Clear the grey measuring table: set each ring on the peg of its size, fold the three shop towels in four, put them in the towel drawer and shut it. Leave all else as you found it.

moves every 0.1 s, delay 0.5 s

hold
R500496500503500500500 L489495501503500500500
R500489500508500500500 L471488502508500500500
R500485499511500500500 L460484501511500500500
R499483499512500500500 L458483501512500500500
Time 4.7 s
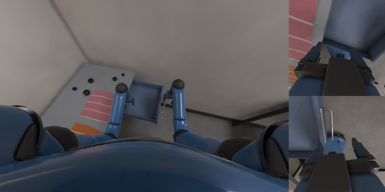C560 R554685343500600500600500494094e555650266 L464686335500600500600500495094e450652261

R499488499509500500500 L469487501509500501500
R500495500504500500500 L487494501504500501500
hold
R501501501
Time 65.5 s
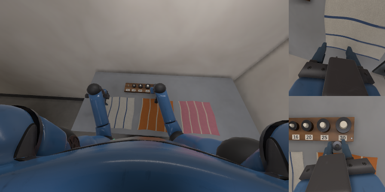C560 R518681368493587549599499515031e548651264 L424677341495598520494520402066e445653258

R449500518500489500500
R457500515500491500500
R465501513500492501500
R468502511500493501500
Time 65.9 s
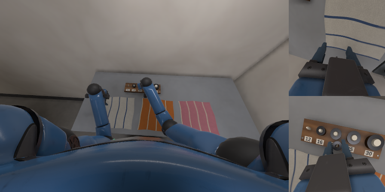C560 R491681378483587547594500535031e538644278 L424677340495598520494520402066e445653258

R471501510500494500500
R482500506
hold
hold
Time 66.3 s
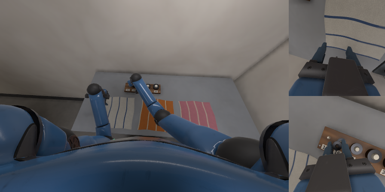C560 R470681385476587544588500548031e527635290 L424677340495598520494520402066e445653258

hold
hold
hold
hold
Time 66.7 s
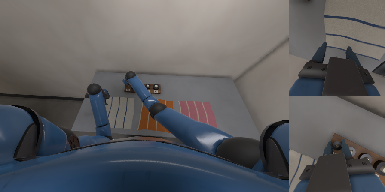C560 R461682389473587542584500554031e520626297 L424677340495598520494520402066e445653258

R500503500
R501506499
R501508499
R501509499
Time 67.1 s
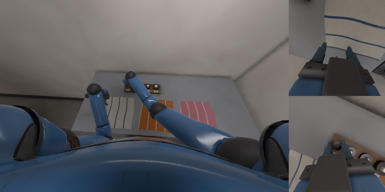C560 R461682389473587542584500554031e520626297 L424677341495598520494520402066e445653258

R500509500
R500509500
R500508500
R500508499
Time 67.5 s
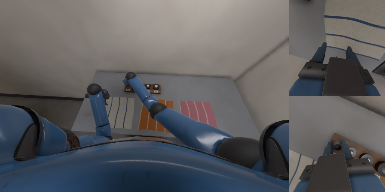C560 R461684389473587542584500554031e520626297 L424677341495598520494520402066e445653258

R500505500
R500501500
hold
hold
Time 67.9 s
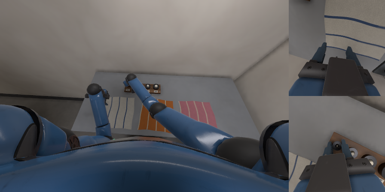C560 R461688389473587542584500554031e520626297 L424677340495598520494520402066e445653258

R500501500500499500510
R500501500500499500509
hold
hold
hold
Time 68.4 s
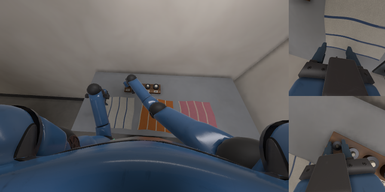C560 R461690389473587542584500554031e519625298 L424677341495598520494520402066e445653258

R500499500
R501488499 L503501511498500500500
R503470498 L507504531494499499500
R506466496499495498526 L509506546492499498500
